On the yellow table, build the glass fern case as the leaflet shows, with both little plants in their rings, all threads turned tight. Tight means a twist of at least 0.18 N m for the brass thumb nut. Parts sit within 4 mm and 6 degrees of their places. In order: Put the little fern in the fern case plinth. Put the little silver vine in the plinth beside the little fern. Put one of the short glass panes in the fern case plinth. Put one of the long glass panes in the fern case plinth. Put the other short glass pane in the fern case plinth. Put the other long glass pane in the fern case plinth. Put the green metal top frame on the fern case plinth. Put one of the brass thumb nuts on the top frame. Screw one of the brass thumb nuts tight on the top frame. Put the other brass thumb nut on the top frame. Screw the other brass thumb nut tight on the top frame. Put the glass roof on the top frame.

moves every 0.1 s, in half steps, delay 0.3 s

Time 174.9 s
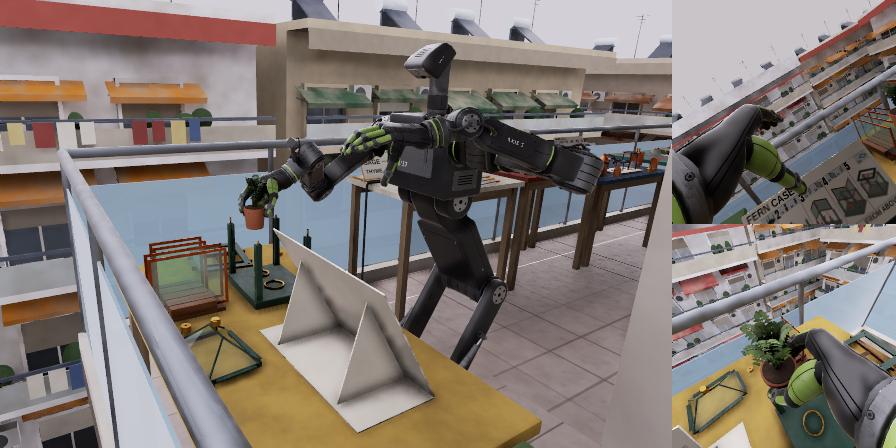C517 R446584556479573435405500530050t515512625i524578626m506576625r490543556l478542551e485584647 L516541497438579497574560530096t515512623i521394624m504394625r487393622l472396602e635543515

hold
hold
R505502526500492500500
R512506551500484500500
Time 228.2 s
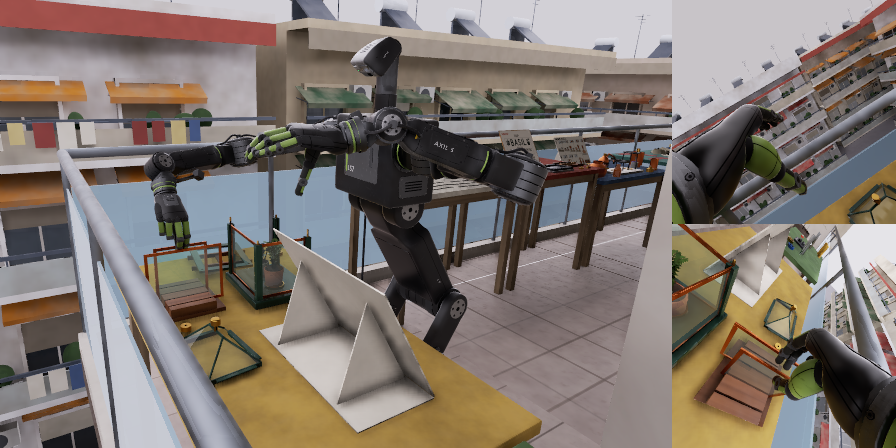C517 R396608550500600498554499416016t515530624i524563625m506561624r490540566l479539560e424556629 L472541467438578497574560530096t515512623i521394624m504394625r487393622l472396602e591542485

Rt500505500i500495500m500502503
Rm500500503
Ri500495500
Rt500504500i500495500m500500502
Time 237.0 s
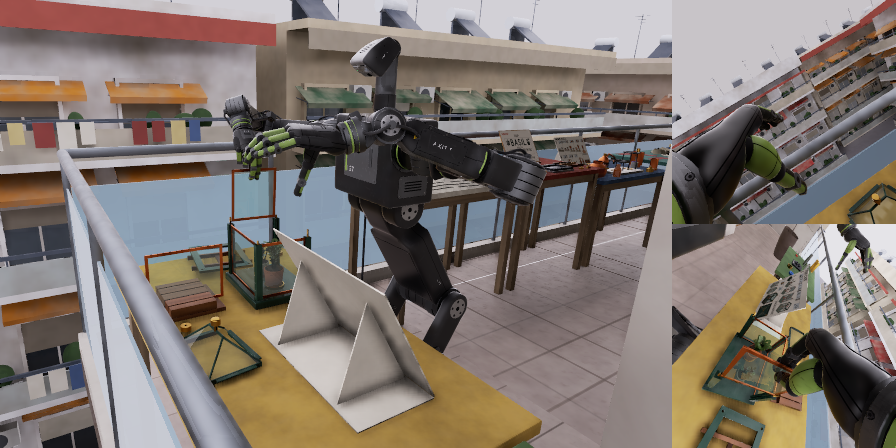C517 R438569600501600496544497410000t515538623i523548625m505551624r490543556l478542551e433542694 L472541467438579497574560530096t515512623i521394624m504394625r487393622l472396602e591543485

R502502502
R503504504
R505502503498500502500
R505500503
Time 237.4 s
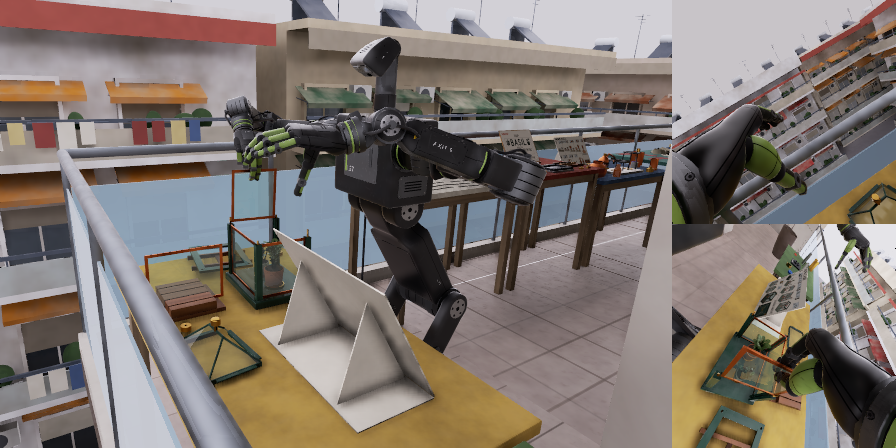C517 R438570600499600496543496410000t515538623i523548625m505551624r490543556l478542551e434542694 L472541467438579497574560530096t515512623i521394624m504394625r487393622l472396602e591543485

R500500502502500498500
R496502501
R496502499503500495500
R498502498
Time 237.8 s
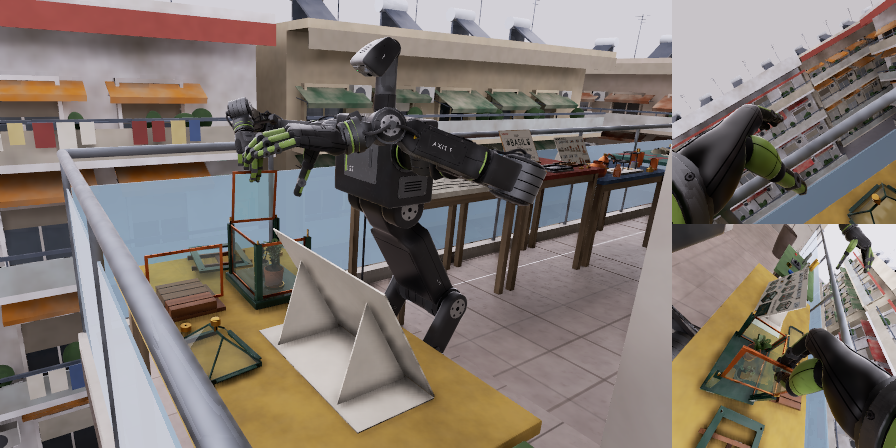C517 R439571600499600495543496410000t515538623i523548625m505551624r490543556l478542551e434542695 L472541467438579497574560530096t515512623i521394624m504394625r487393622l472396602e591543485

R498500498502500498500i491473483m500486492
hold
hold
hold
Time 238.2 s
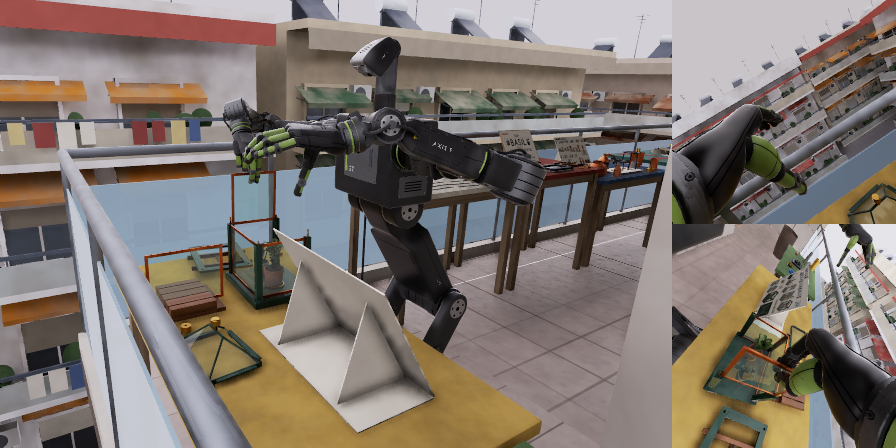C517 R438572600502600497543497410000t515538623i523548625m505551624r490543556l478542551e433543693 L472541467438579497574560530096t515512623i521394624m504394625r487393622l472396602e591543485

R503520504e503498507
R501544504498500500500
R499560504
R499568504
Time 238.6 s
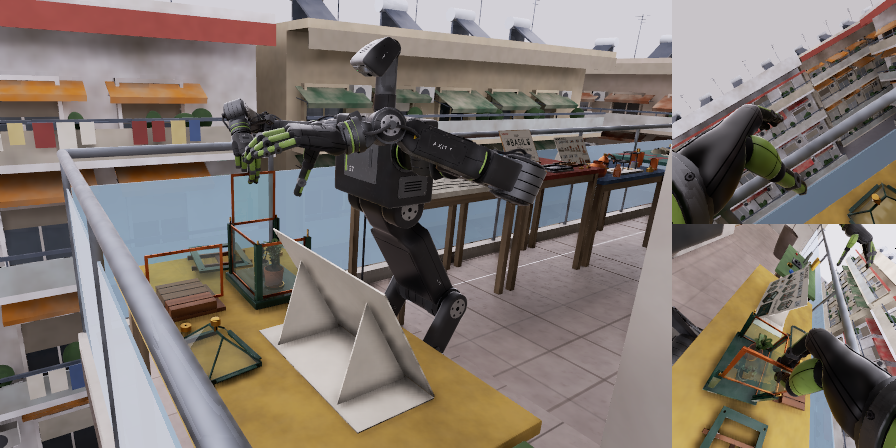C517 R437572600502600498543497410000t515538623i523548625m505551624r490543556l478542551e433543693 L472541467438579497574560530096t515512623i521394624m504394625r487393622l472396602e591543485

R501570504498500498500
R501570504
R500572502498502500500
R500570502498502500500
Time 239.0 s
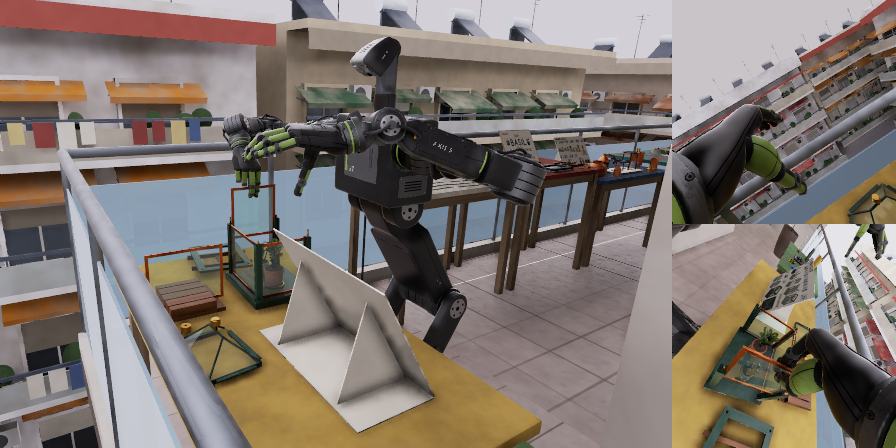C517 R437582600502600497543496410000t515538623i523548625m505551624r490543556l478542551e435545695 L472541467438579497574560530096t515512623i521394624m504394625r487393622l472396602e591543485

R500562502
R500554502498500500500
R500540502
R500524502
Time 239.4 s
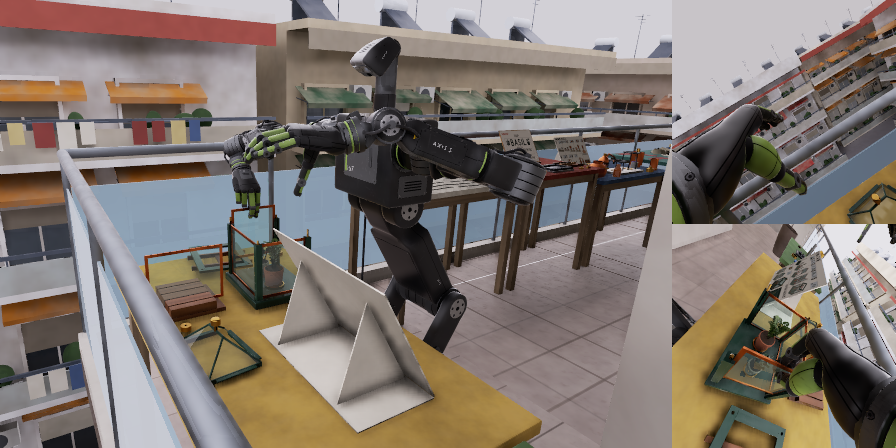C517 R437601601503600495542494410000t515538624i523548625m505551624r490543556l478542551e436550697 L472541467438579497574560530096t515512623i521394624m504394625r487393622l472396602e591543485

R500510502
hold
hold
Rt506531485i493479488m500490494
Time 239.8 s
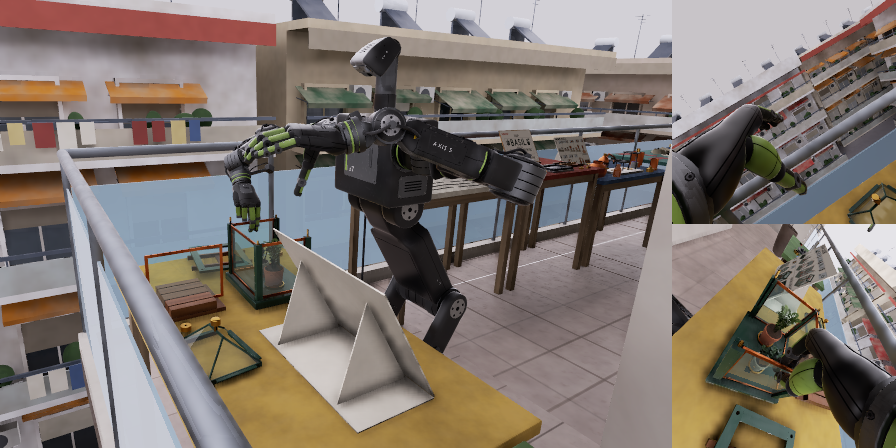C517 R437610601503600494542494410000t515538624i523548625m506551624r490543556l478542551e436553697 L472541467438579497574560530096t515512623i521394624m504394625r487393622l472396602e591543485

Rt502511496i498492497m500496498
Rt500499500i500501500m500501500
R502502502t500497500i500503500m498503500
Rt500496500i501507501m499505500
